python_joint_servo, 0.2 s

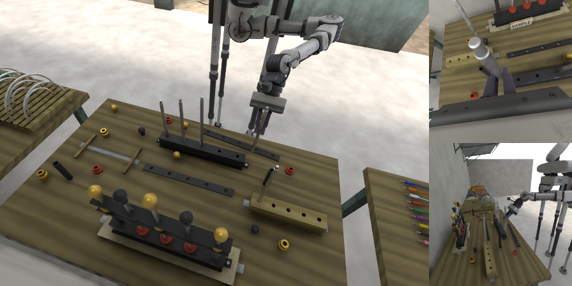R joints -93 99 87 126 110 50 -43, 735 193 1031, 71 -1 -71, 0 -100 1, 12. Torso joints 664. Base. Camera 1247 164 1556, -61 -15 -78, -30 95 5
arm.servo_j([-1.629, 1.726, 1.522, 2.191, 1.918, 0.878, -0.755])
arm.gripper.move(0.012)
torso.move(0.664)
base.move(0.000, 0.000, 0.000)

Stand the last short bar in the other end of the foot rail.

arm.servo_j([-1.617, 1.724, 1.525, 2.198, 1.936, 0.886, -0.778])
arm.gripper.move(0.000)
